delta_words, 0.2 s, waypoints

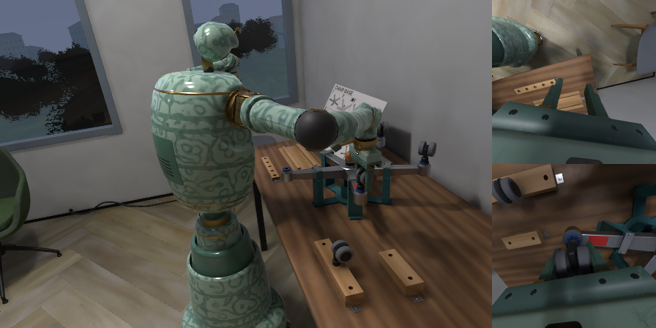R 301 534 930, 0 100 0, -19 0 98, 47. L -112 434 1757, 1 100 1, 33 -1 94, 42. Base. Camera 737, -5 41 91, 99 13 0

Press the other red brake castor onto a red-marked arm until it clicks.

R up 3 tipaway 0 open 10 L left 1 tipaway 0 B500500500
